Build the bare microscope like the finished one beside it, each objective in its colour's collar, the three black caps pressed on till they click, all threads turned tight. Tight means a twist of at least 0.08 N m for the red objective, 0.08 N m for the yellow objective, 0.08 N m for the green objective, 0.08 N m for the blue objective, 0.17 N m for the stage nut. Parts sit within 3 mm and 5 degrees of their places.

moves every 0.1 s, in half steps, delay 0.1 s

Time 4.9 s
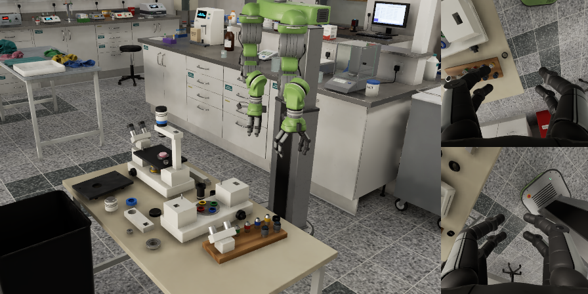C522 R543676730500600500525500597031t518477646i518523647m482523647r482477647e543624807 L572661639500600500595500531081t518549647i518451646m482452646r482548646e580614714

B503504502
B508511505
B513520508
B518528511
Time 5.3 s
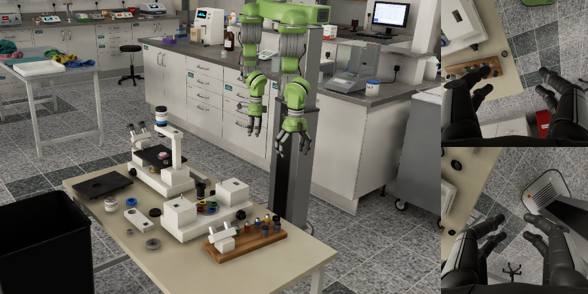C522 R543675728500600499524501597031t518477646i518523647m482523647r482477647e543624805 L573660637500600500595500532081t518549647i518451646m482452646r482548646e580614712

B523535513
B527541516
B530546518
B533551521
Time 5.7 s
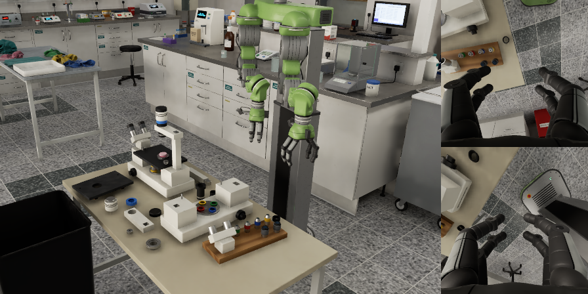C522 R544676708500600500520500598031t518477646i518523647m482523647r482477647e541624787 L577661618500600500593500536081t518549647i518451646m482452646r482548646e581614696

B535555522
B536557523
B537558523
B538559523
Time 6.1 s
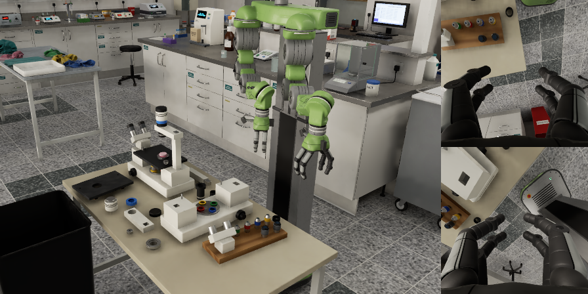C522 R547676679500600500514500599031t518477646i518523647m482523647r482477647e538624759 L586661591500600500591500542081t518549647i518451646m482452646r482548646e584614670

B537558523
B536556522
B534552521
L501496506498500501500 B531548519
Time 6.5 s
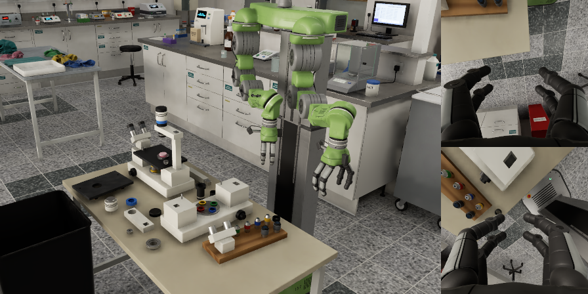C522 R551676649500600500508500600031t518477646i518523647m482523647r482477647e538624728 L596662564500600500588500547081t518549647i518451646m482452646r482548646e589614643

B527542517
B524536515
B520529512
B515522509
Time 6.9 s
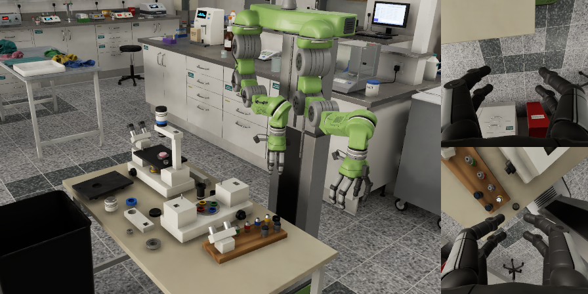C522 R556676628500600500503500600031t518477646i518523647m482523647r482477647e539624705 L605662545500600500586500552081t518549647i518451646m482452646r482548646e595615622

B509515506
B504507503
hold
hold
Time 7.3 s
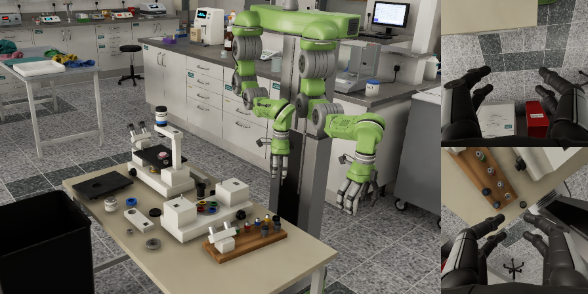C522 R558676621500600500501500600031t518477646i518523647m482523647r482477647e539624697 L608662539500600500585500553081t518549647i518451646m482452646r482548646e597615615

hold
hold
hold
hold
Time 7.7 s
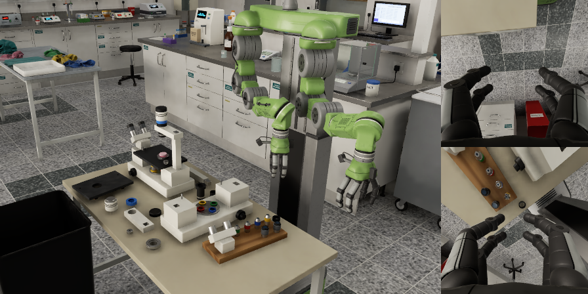C522 R557676622500600500501500600031t518477646i518523647m482523647r482477647e539624696 L607661540500600500585500553081t518549647i518451646m482452646r482548646e597615615

hold
hold
hold
R500500504 L500500504
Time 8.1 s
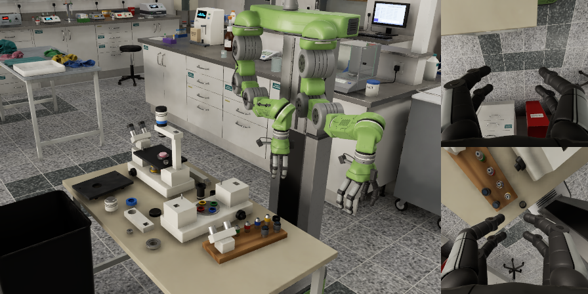C522 R557676621500600500501500600031t518477646i518523647m482523647r482477647e539624696 L607661539500600500585500553081t518549647i518451646m482452646r482548646e597615614

R501510502e500512496 L501510502e501512497
R500526500e501526497 L500526500e501526497
R501542502e501540497 L501540502e501540497
R499552503e500548500 L501550502e500550500
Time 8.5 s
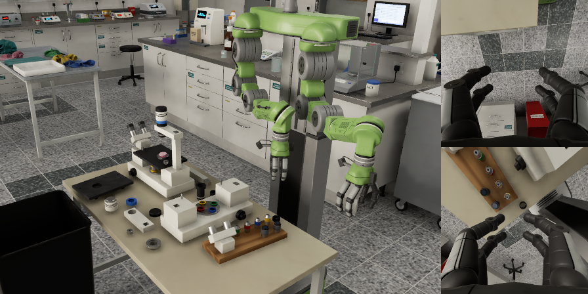C522 R557680621500600500501500600031t518477646i518523647m482523647r482477647e539626696 L607665539500600500585500553081t518549647i518451646m482452646r482548646e597617614

R500554504e500550500 L500552504e500552500
R500550504e501548497 L500548504e500550500
R502546504e501548497 L500546504e501548497
R501544502e501546497 L501542502e501546497
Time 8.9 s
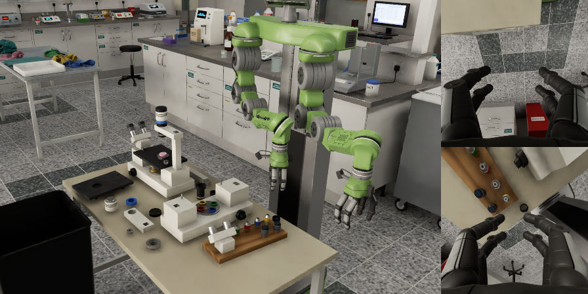C522 R557691622500600500501500600031t518477646i518523647m482523647r482477647e539636696 L607676539500600500585500553081t518549647i518451646m482452646r482548646e597627615

R501542502e501544497 L501542502e501546497
R499542503e501544497 L501540502e501544497
R499544503e501546497 L500544504e500546500
R499544503e501546497 L500544504e501546497
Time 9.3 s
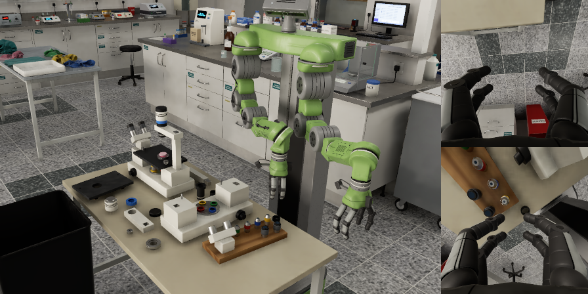C522 R557700621500600500501500600031t518477646i518523647m482523647r482477647e539646696 L607685539500600500585500553081t518549647i518451646m482452646r482548646e597637614

R501536502e501542497 L500536504e501542497
R502522504e501530497 L501522502e500530496
R501508502
hold
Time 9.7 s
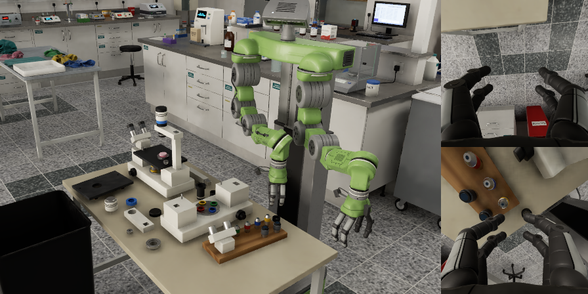C522 R557706621500600500501500600031t518477646i518523647m482523647r482477647e539654696 L607692539500600500585500553081t518549647i518451646m482452646r482548646e597645614

hold
R500500504
hold
R496502500500494500500t500503500i500496500m500496500r500504500 Lt500496500i500504500m500504500r500496500
R481510487500478500500t500504500i500495500m500495500r500505500 Lt500495500i500505500m500505500r500495500
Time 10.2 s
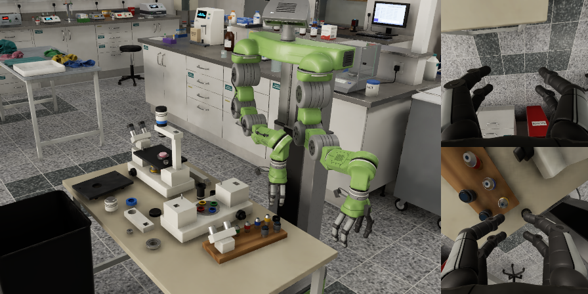C522 R557706621500600500501500600030t518477646i518523647m482523647r482477647e539654696 L607692539500600500585500553081t518549647i518451646m482452646r482548646e597645614

R467518475500464500500t500504500i500494500m500494500r500506500 Li500505500m500505500r500495500
R461522472500458500500t500504500 Lt500498500i500505500m500505500r500495500
R466520478500462500500t500507498i500489496m500489496r500511496 Lt500498500i500505500m500504500r500496500
R482510489498478501500t500500501i500499500m500499500r500501500 Lt500499500i500502500m500502500r500498500
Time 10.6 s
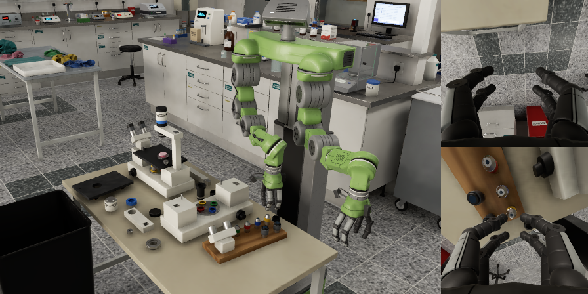C522 R551710616500600501477500597019t518482646i518517647m482517647r482483647e538654693 L607692539500600500585500553070t518544647i518458646m482458646r482542646e597645614

R495502498t500500501 Lt500486498i500520497m500520497r500480497
Lt500497500i500501500m500501500r500499500
Lt500499500i500498500m500498500r500502500
Lt500505500i500491501m500491501r500509501
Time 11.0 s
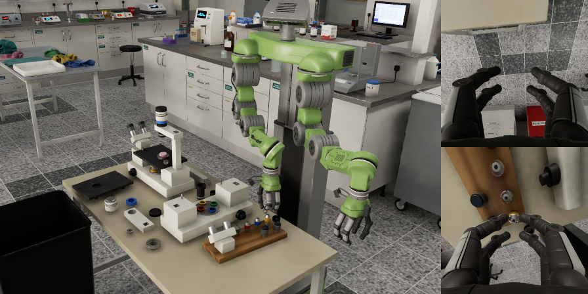C522 R549711615500600500471500596017t518483647i518516647m482516647r482484647e537654692 L607692539500600500585500553054t518537646i518466646m482466646r482534646e597645614

Lt500502500
hold
R501516502
R503536501
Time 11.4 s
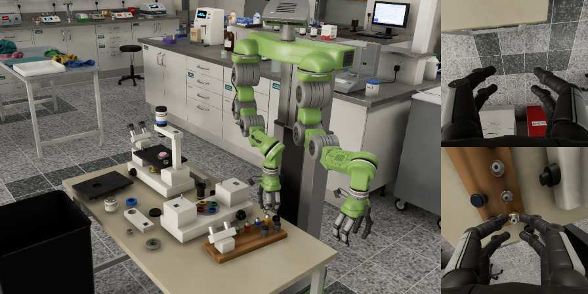C522 R549711615500600500471500596017t518483647i518516647m482516647r482484647e537654692 L607692539500600500585500553064t518540646i518460646m482460646r482540646e597645614

R501550502
R501548502
R499534503
hold
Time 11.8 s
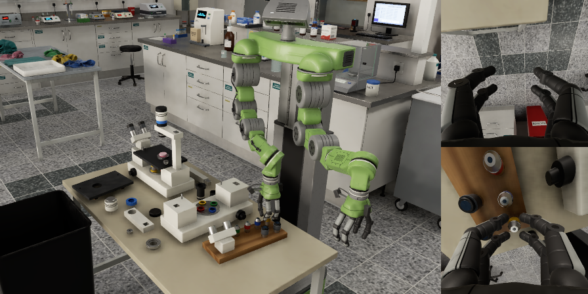C522 R550721615500600500471500596017t518483647i518516647m482516647r482484647e537657691 L607692539500600500585500553064t518540646i518460646m482460646r482540646e597645614

hold
Rt500502500i500498500m500498500r500502500
Rt500506500i500495500m500495500r500505500
Ri500495500m500495500r500505500
Rt500506500i500495500m500495500r500505500
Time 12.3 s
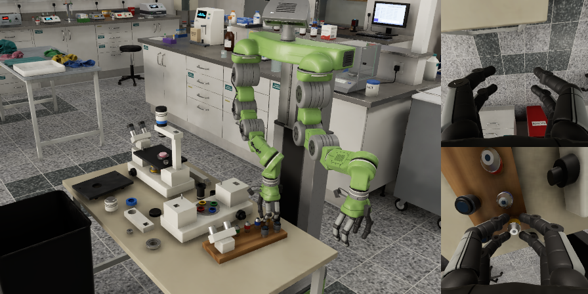C522 R550722615500600500471500596012t518486647i518515647m482515647r482485647e537658692 L607692539500600500585500553064t518540646i518460646m482460646r482540646e597645614

Rt500506500i500494500m500494500r500505500
Rt500506500i500494500m500494500r500506500
Ri500494500m500494500r500506500
Rt500507496i500489495m500490495r500510495
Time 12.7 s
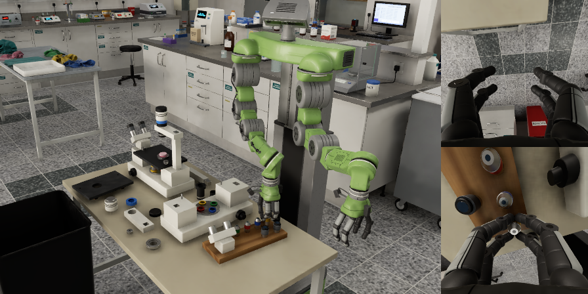C522 R550722615500600500471500596000t518494647i518508647m482508647r482492647e537658692 L607692539500600500585500553064t518540646i518460646m482460646r482540646e597645614

Rt500520488i500472483m500472483r500528483
Rt500525485i500466477m500466477r500534477
Rm500468479r500532479
Rt500525485i500465476m500466477r500534477 Lt500498500i500502500m500502500r500498500
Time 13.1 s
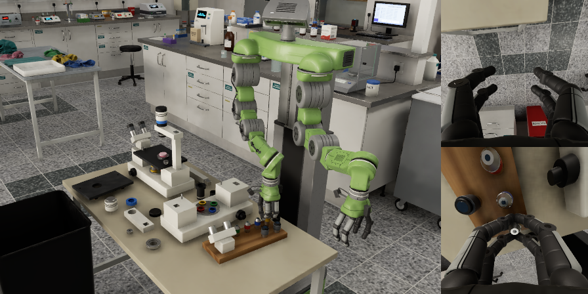C522 R550722615500600500471500596000t518496646i518506646m482505646r482495646e537658692 L607692539500600500585500553064t518540646i518460646m482460646r482540646e597645614

R501488502i500464475m500465476r500535476 Lt500493500i500507500m500507500r500493500
R501472502500498500500t500526484i500463474m500464475r500535475 Lt500488500i500512500m500512500r500488500
R495450509500486500500t500526483i500462473m500464474r500536474 Lt500488500i500512500m500512500r500488500
R487434515500470500500t500527482i500462472m500463473r500537473 Lt500492498i500512498m500512498r500488498
